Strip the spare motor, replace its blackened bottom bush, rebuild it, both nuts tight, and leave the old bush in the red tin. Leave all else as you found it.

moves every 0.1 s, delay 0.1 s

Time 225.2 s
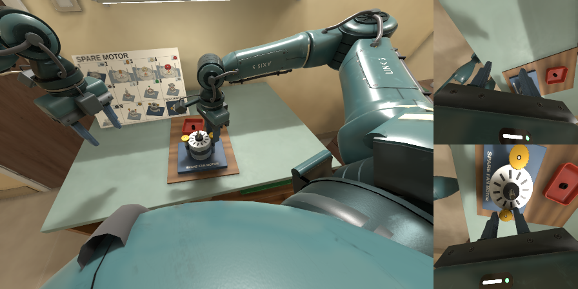C550 R498592338500600500438500579032e572522338 L430570320500600500544500590059e389521257 E471550

R500500500500438499500
R500500500500438499500
R500500500500438499500e501500500
R500500500500438500500
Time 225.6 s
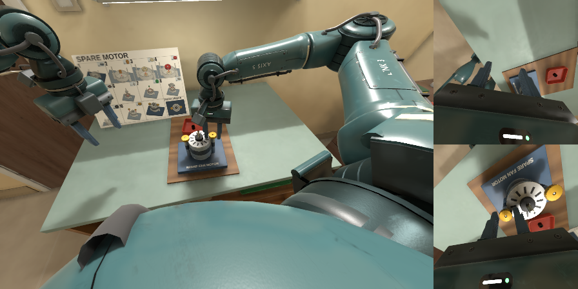C550 R498591338500600500400500501032e572524339 L430570320500600500544500590059e389521257 E471550

R500500500500438500500
R500500500500438499500
R500500500500439499500e498501501
R500500500500438499500
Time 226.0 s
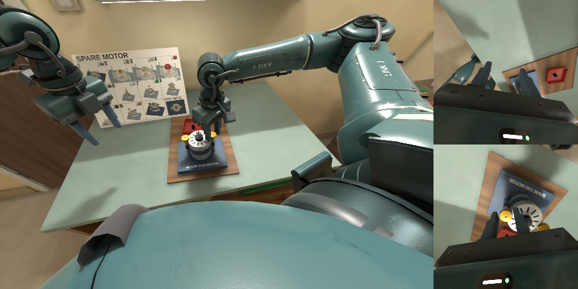C550 R498591338500600500436500423032e572525339 L430570320500600500544500590059e389520257 E471550

R500500500500438499500
R500500500500438499500
R500500500499438499500e499501500
R500500500499438499500
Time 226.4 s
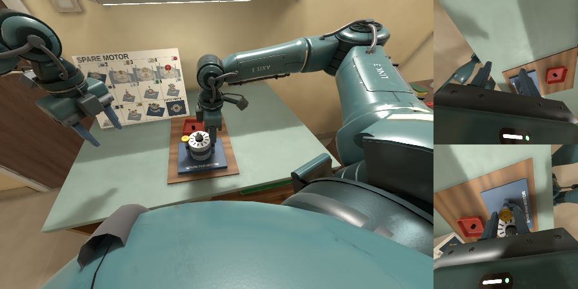C550 R498592338500600500509500400032e572527339 L430571320500600500544500590059e389521257 E471550

R500499500500439500500
R500500500500439500500e500501500
R500500500500438499500
R500500500500438499500
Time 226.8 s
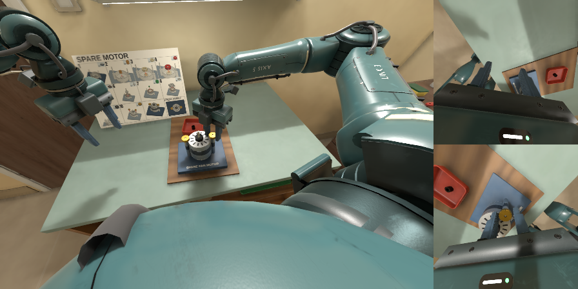C550 R498592338500600500588500453032e573527339 L430570320500600500544500590059e389521257 E471550

R500500500500438499500
R500500500500438499500e499501500
R500500500500438499500
R500499500500438499500
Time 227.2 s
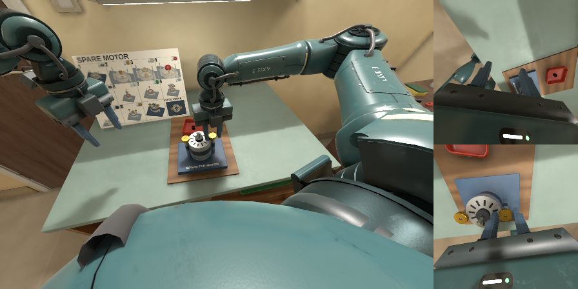C550 R498592338500600500592500540032e573528339 L430571320500600500544500590059e389521257 E471550

R500500500500438499500e499501500
R500500500500442499500
R500500500500463500500
R500500500500486500500
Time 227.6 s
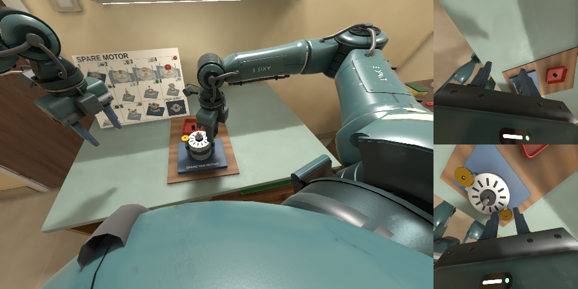C550 R498591338500600500528500596032e573528339 L430570320500600500544500590059e389521257 E471550

R500500501500498500500
hold
R500500500
R500500500500504500468
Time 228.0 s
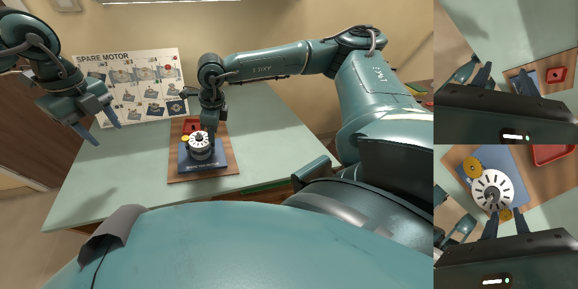C550 R498591338500600500516500599032e573528339 L430570320500600500544500590059e389521257 E471550

R500500500500525500500e499497500
R500500500500547500500
R500500500500559501500
R500500500500562501500e499498500
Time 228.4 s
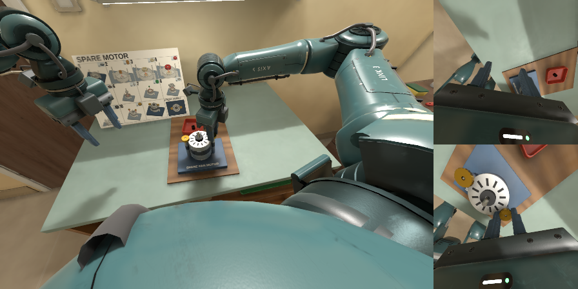C550 R498591338500600500538500592024e573528339 L430570320500600500544500590059e389521257 E471550

R500500500500562501500
R500500500500560501500
R500500500500546501500e501496499
R500500500500531501500
